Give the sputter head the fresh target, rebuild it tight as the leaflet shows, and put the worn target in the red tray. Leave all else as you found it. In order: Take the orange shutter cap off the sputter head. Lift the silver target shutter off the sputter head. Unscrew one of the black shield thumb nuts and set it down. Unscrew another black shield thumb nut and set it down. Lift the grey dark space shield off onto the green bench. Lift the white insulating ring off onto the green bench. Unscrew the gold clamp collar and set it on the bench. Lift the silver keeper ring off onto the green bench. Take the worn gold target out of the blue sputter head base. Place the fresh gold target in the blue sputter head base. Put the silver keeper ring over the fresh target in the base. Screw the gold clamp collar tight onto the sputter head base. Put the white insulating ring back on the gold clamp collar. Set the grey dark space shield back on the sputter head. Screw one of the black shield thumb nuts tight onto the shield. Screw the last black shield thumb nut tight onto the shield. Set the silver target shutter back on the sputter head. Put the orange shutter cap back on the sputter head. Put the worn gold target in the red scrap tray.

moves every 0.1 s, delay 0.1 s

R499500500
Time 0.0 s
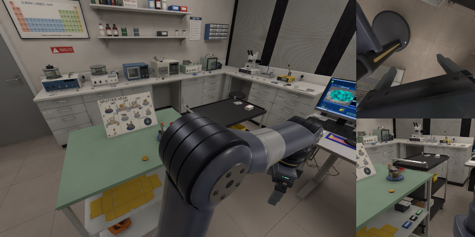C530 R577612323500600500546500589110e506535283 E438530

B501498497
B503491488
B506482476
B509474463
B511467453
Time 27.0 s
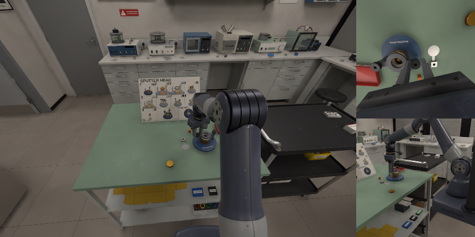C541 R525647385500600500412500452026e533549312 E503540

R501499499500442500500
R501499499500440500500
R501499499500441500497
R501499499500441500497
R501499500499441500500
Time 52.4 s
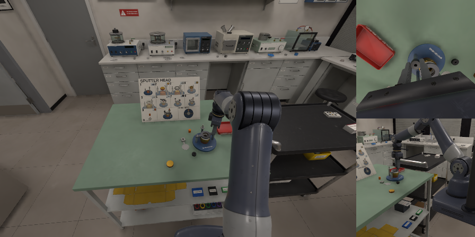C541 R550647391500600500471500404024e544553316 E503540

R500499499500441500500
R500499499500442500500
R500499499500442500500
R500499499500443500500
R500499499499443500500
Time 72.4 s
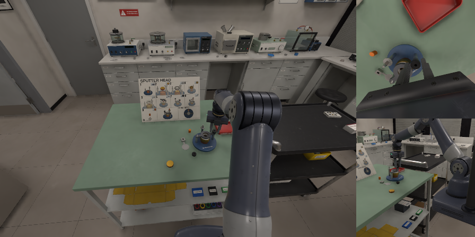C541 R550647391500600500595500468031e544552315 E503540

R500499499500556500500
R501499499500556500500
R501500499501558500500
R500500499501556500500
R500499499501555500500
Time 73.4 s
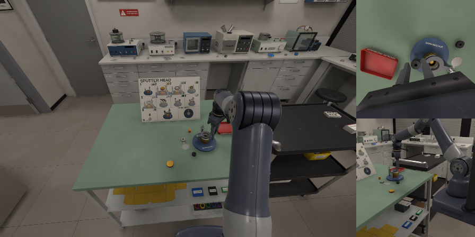C541 R550647391500600500421500439031e544552315 E503540

R500499499500465500500
R501499499500447500500
R501499499500444500500
R501499499500443500493
R501499499500442500504
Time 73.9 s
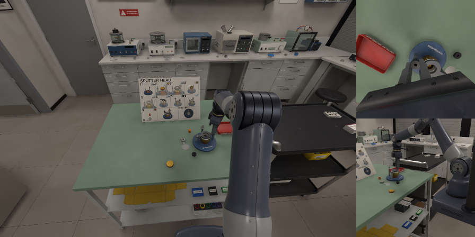C541 R550646391500600500459500409022e544552315 E503540

R501499499500442500500
R501498499499444500500
R501498500499444500500
R501498500500443500500
R501498500500443500500
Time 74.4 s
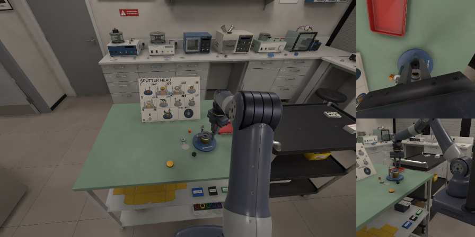C541 R550646391500600500561500421022e544552315 E503540

R501498500500444500500
R501498500500443500500
R500498500500444500500
R500498500500442500500
R500498500500444500500
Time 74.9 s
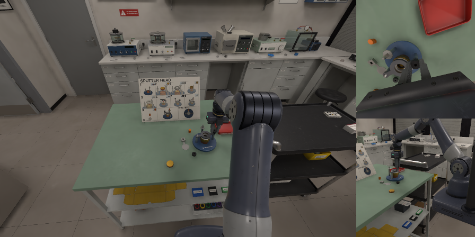C541 R550646391500600500599500517022e544552315 E503540

R500498500500443500500
R500497500500443500500
R500497500500444500500
R500497500500443500500
R500497500500444500500
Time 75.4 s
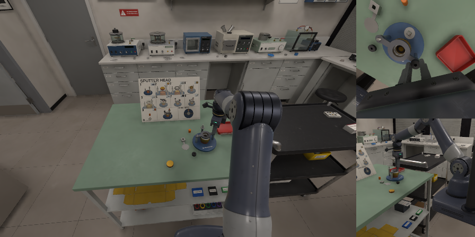C541 R550646391500600500532500595022e544552315 E503540

R500497499500444500500
R500499499500443500500
R500499499500444500500
R500500499500443500500
R500500499500448500500
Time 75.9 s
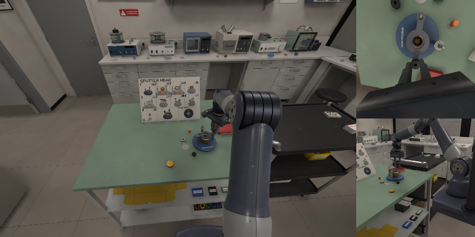C541 R550646391500600500432500573022e544552315 E503540

R501499499500467500500
R501499499500488500500
hold
hold
R500495498
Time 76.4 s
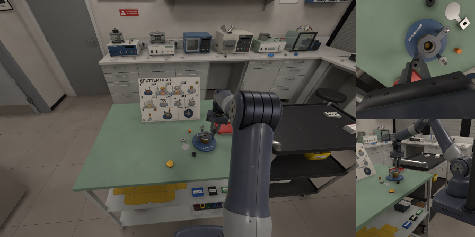C541 R550646391500600500405500531022e544552315 E503540

R501492499500502500500
R504493499500513500500
R508499499500525500500
R511505499500534500500
R512511500500539500500
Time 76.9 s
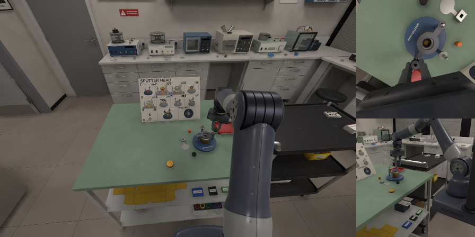C541 R552644391500600500412500548022e544552315 E503540

R512514500501541500500
R513514499501541500500
R513514499500541500500
R512514500500541500500
R512514499500542500500
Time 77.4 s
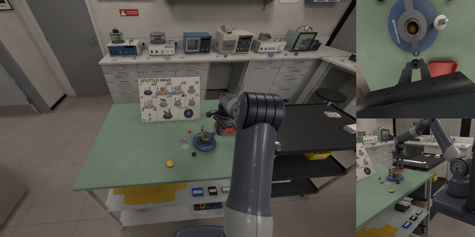C541 R559651391500600500470500596022e548555317 E503540

R513514499500541500500
R512517499501538500500
R510519499501532499500
R506519499500520500500
R501515500
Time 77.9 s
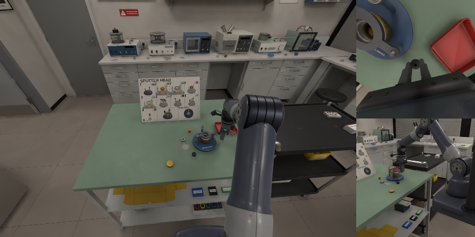C541 R565661391500600500542500591022e551559321 E503540

R500512499
R500507499500500500516
R500503499
hold
hold
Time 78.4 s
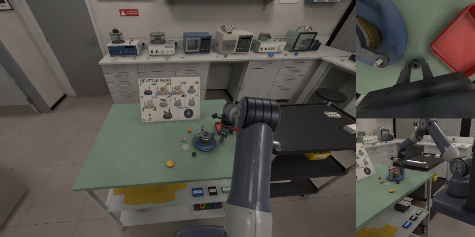C541 R565667392500600500547501588033e552562323 E503540

hold
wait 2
R500486499
R500474499
R500467499
R500466499
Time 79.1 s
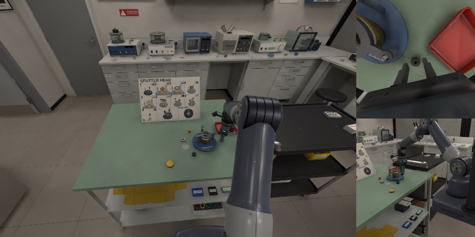C541 R565661392500600500547500588038e552559321 E503540

R501465500
R499467500500502500533
R493471498500512500500
R486479497500524500500
R481489497500533500500
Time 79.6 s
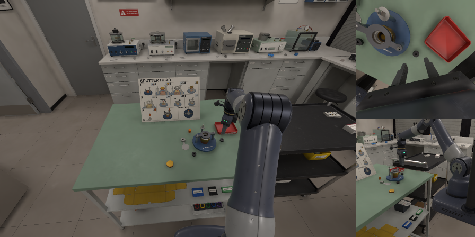C541 R564644391500600500554500584050e550553315 E502540

R478496496500538500500
R476499496500540500500
R476499496500540500500
R477499496501539500500
R477499496501540500500
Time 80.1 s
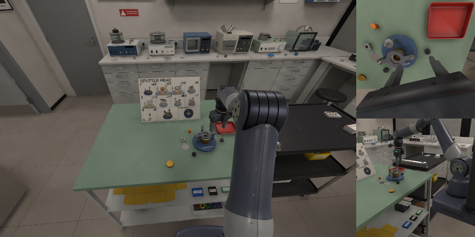C541 R552641390500600500596500529071e544550313 E503540

R477500496500540500500
R477501496500539500500
R481507496500533501500
R485515497500526501500
R492521498500514500500
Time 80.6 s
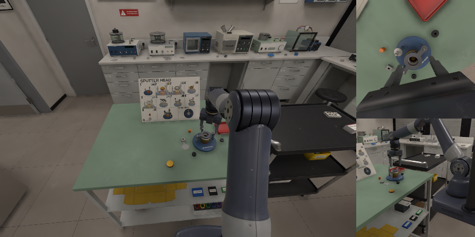C541 R540642388500600500591500459071e539549312 E503540

R498522498
R501514499
hold
hold
hold
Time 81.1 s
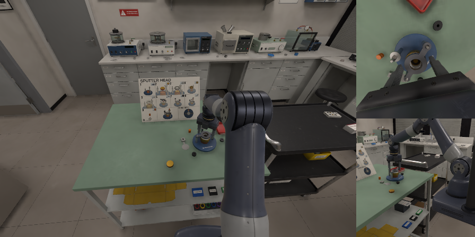C541 R538651388500600500586500448071e538551315 E503540

R500499499500500500478
hold
hold
hold
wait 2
R501496499500500500492
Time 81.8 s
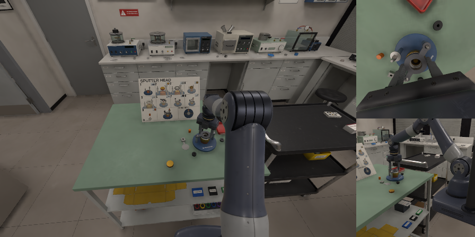C541 R537651388500600500586500448056e538551315 E503540

R501491499
R501486499
R500485499
R502486494
R505488483
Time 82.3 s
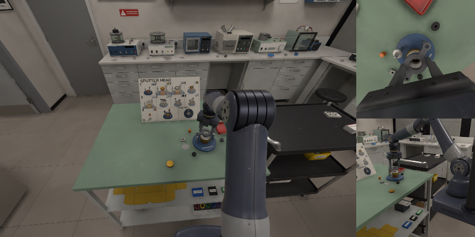C541 R538645388500600500586500448055e538550313 E502540

R508496471
R510510459
R511521454
R512525454
R511529457
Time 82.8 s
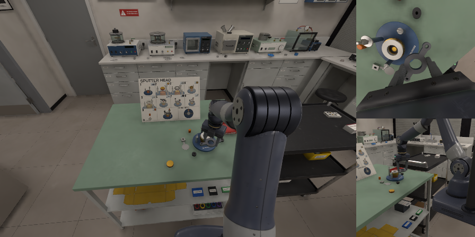C541 R543650369500600500586500448055e540542302 E503540

R508533465
R506531476
R503523489
R501515497
R500510500
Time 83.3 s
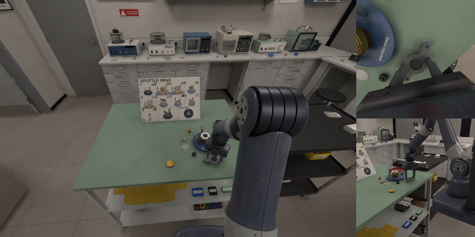C541 R546665356500600500586499448055e542542302 E502540

R500505500501500501516
hold
R501500499500500500500
R500500499
hold
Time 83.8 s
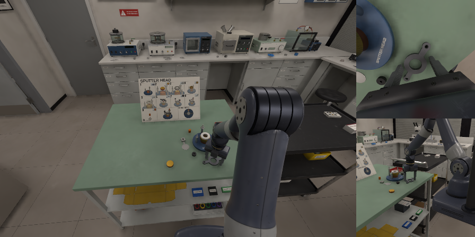C541 R546668356500600500586500448071e542543304 E503540

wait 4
R500500500
hold
hold
hold
R500490499
R500480501500500500497
R498472509
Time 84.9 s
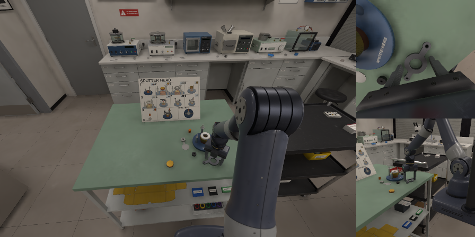C541 R546666356500600500586500448071e542543303 E503540

R496468519
R493469530
R491473540
R489479546
R488486546
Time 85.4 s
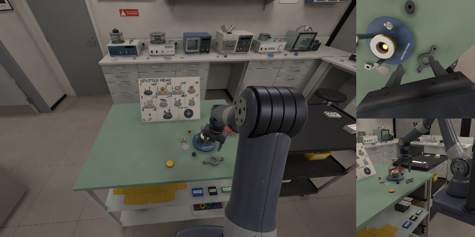C541 R542650369500600500586500448068e540542302 E503540

R490499541
R493511531
R496515516
R499513504
R501507499
